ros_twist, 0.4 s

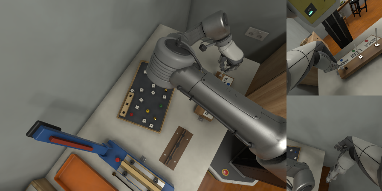R 623 -41 461, 0 0 -100, 100 0 0, 104, tips 9 -10 133, 25 112 135, 7 113 135, -11 113 131. L 413 -19 116, -8 -2 -100, 98 19 -8, 0, tips 17 -41 135, 17 -59 136, 7 -47 77, -11 -44 69. Camera 331 442 778, 34 -12 -93, -63 -77 -13

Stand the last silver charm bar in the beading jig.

right_twist: {linear: {x: 0.000, y: 0.000, z: 0.000}, angular: {x: 0.00, y: 0.00, z: 0.00}}
right_gripper: {position: 0.104}
right_thumb: {thumb_x: 0.000, thumb_y: 0.000, thumb_z: 0.000}
right_index: {index_x: 0.000, index_y: 0.000, index_z: 0.000}
right_middle: {middle_x: 0.000, middle_y: 0.000, middle_z: 0.000}
right_ring: {ring_x: 0.000, ring_y: 0.000, ring_z: 0.000}
left_twist: {linear: {x: 0.005, y: 0.035, z: -0.004}, angular: {x: -0.01, y: 0.01, z: -0.58}}
left_gripper: {position: 0.000}
left_thumb: {thumb_x: 0.000, thumb_y: 0.000, thumb_z: 0.000}
left_index: {index_x: 0.000, index_y: 0.000, index_z: 0.000}
left_middle: {middle_x: 0.000, middle_y: 0.000, middle_z: 0.000}
left_ring: {ring_x: 0.000, ring_y: 0.000, ring_z: 0.000}
